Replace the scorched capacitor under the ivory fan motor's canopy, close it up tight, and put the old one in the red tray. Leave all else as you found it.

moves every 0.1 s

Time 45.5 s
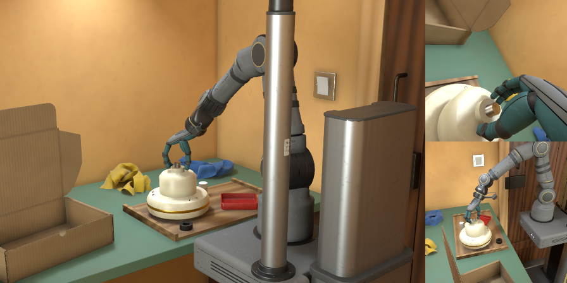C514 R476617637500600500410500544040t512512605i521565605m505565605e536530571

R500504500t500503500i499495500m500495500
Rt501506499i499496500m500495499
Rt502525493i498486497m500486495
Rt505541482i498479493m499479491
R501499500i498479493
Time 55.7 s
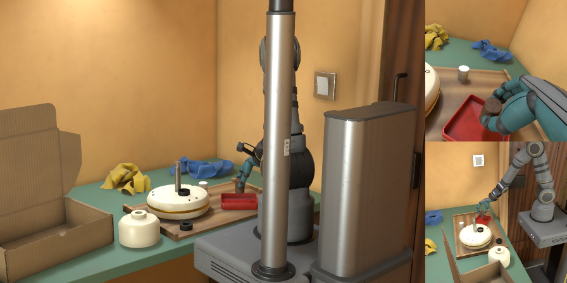C514 R522635649458591502503500600022t513523604i520558605m505558604e539531574

hold
hold
Rt502509498i499495499
hold
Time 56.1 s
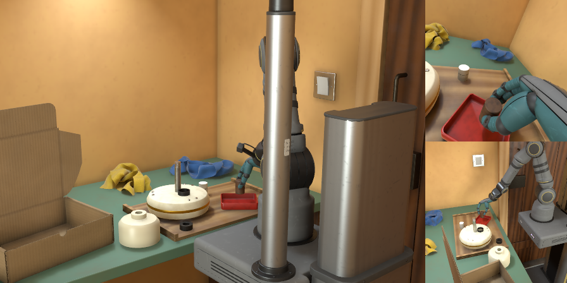C514 R522635649458591501503500600022t513523604i520558605m505558604e539531575

R500503500
R500507500
R499514500501500500500
R499519500502500500500t501508498
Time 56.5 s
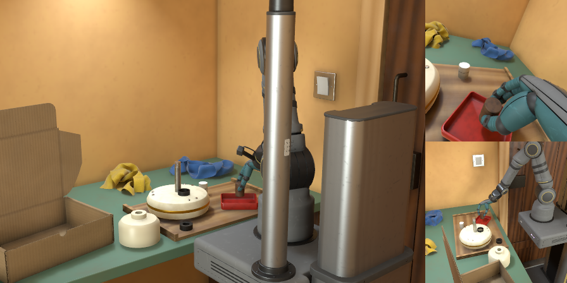C514 R522637649458591502503500600022t514523604i520558605m505558604e538532577

R500520500t500504499i500497499m500498499
R501516500t500499500i500501500m500501500
R501510500
Rt500499500i500502500m500502500
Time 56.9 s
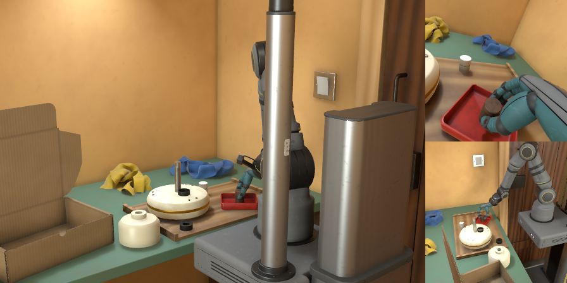C514 R522643649458591503503498600025t514521604i520559605m505559605e536535583

Rt500498500i500502500m500502500
R500500501t500497500i500503500m500504500
Rt500491500i500507500m500508500
Rm500506500
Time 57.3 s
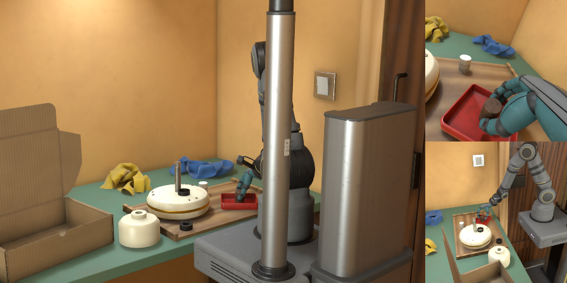C514 R522643649458591503503498600037t513516604i520564605m506565605e535535583

Rt499494500i500505500
hold
R501497500
R501492500t500499500
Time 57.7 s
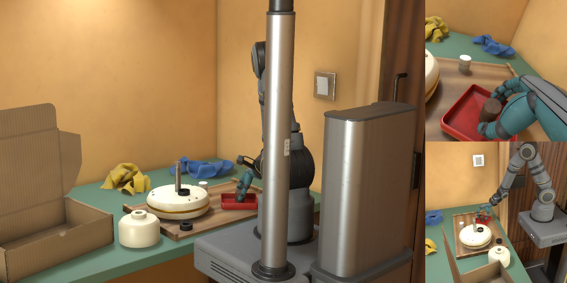C514 R522643649458591503503498600043t513512604i520568605m506567605e535535583

R501483502500499500500
R500473505500497500500m500501501
R491472514500495500500
R477479527499494500500
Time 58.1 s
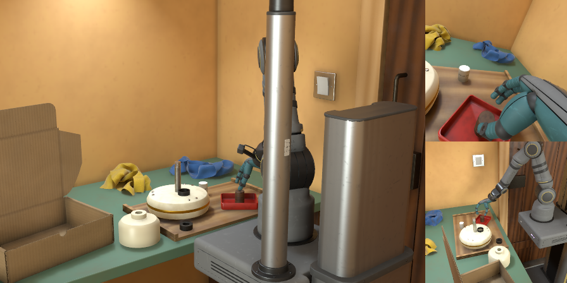C514 R521635651458591502500498600044t513511604i520568605m506568605e538532577

R464488539499493500500
R457494545499492500500
R458496543499492500500
R462497538499493500500
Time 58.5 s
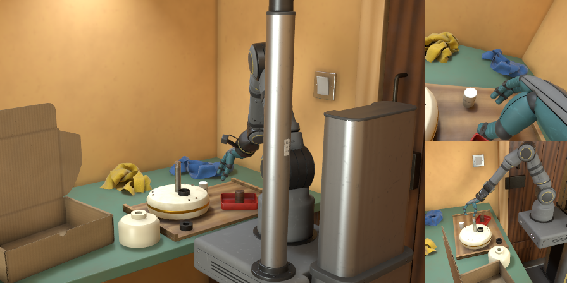C514 R507632666458591496490500600044t513511604i520568605m506568606e534536585

R470497530500495500500
R479498521500497500500
R488498512
R495499505500499500500
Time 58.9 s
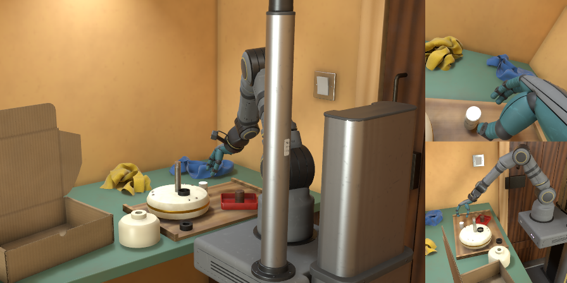C514 R500632673458591494487501599044t513511604i520568605m506568606e530540590

hold
hold
R500500500
R498503500
R496508500
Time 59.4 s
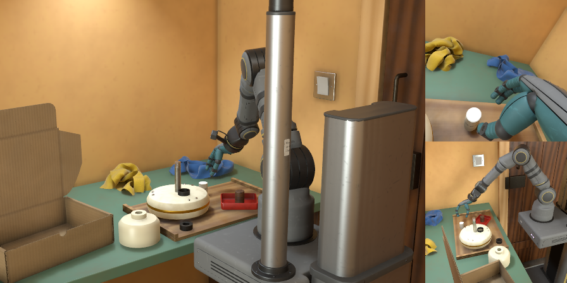C514 R500632673458591494486500599044t513511604i520568605m506568606e530540591

R493516499
R490522499
R489524499
R489523499t500503500i500497500m500497500
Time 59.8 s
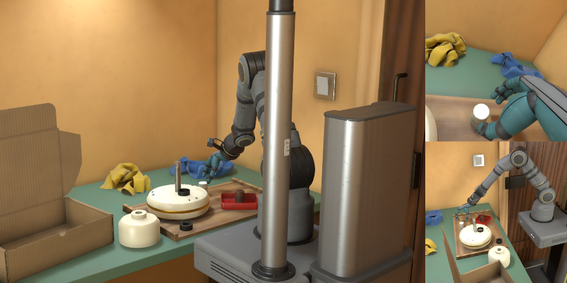C514 R497638672458591494486500599044t513511604i520568605m506568606e529543594

R492518499t500508500i500492500m500491500
R494513499t500512500i500488500m500488500
Rt500503500i500499500m500499499
R498502500t500507499i499497499m500497498
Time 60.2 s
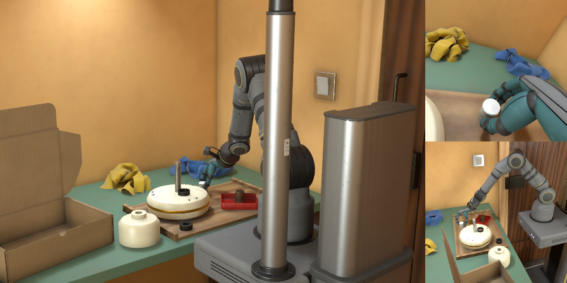C514 R494644672459591494486500599026t513520604i520559605m506559605e527545596

Rt500502500i500496500m500496500
R500500500t500502500i500496500m500496500
Rt500499500i500501500m500501500
R500499500t500504499i500500499m500501499
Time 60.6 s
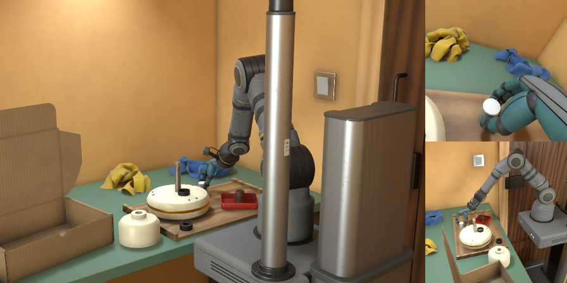C514 R494644672458591494486500599025t513520604i520558605m506557605e527545596

R500495500t501509498i499498499m500499499
R500488500500501500500t501510498i499495499m500496499
R500475499500506501500
R499463496500511500500i500494499m499495499
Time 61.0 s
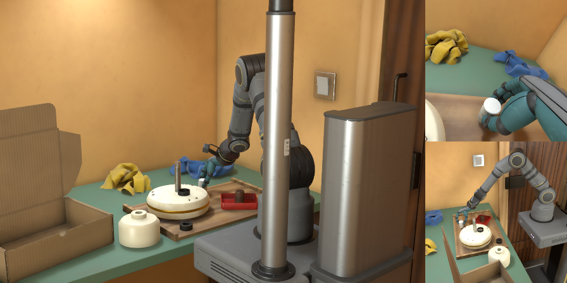C514 R494640672458591495488500599023t513523604i520559605m506558604e528543594

R498457488500517500500
R496458480500520500500t500509498
R494466475501519500500m500496499
R493476472501517500500
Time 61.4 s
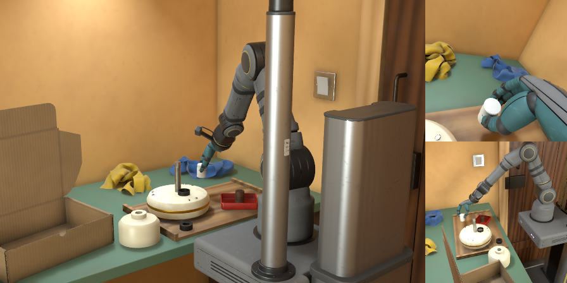C514 R493626667458590504509500600022t513523604i520558605m505557605e531535581

R492484468500516500500
R490489458499518500500
R488492448499520500500
R486495440499521499500
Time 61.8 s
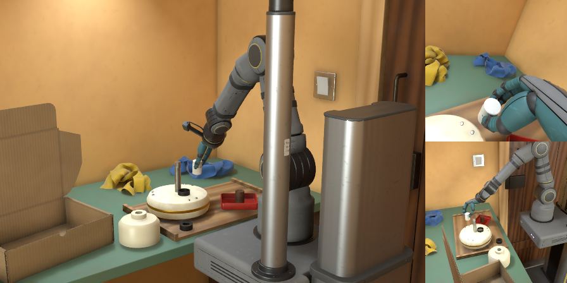C514 R490621653459590513530500595022t512523604i520558605m505557605e534530569

R485498438499522499500
R484502443499521499500
R483506453499520500500
R485509472499515500500
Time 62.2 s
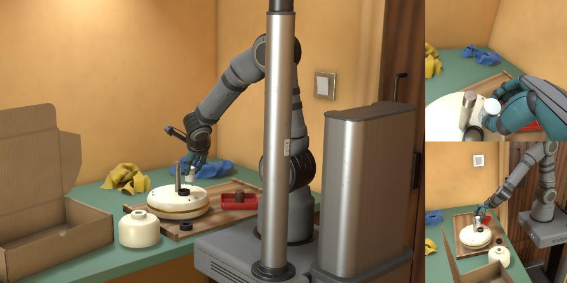C514 R484620634464590523554500584022t512523604i520558605m505557605e536529562

R487511489499510500500
R492509500499505499500
hold
hold
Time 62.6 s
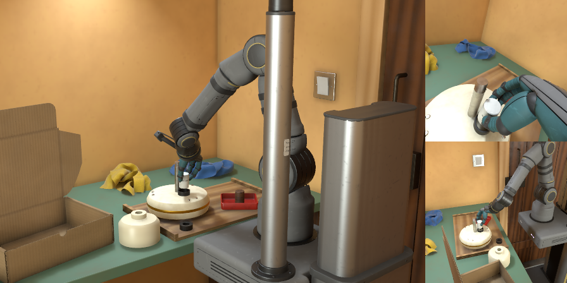C514 R481624631467591526561500579022t512523604i520558605m505557605e531530565

hold
R500502500498500498500
R499504499496500497500
R499508499495500497500
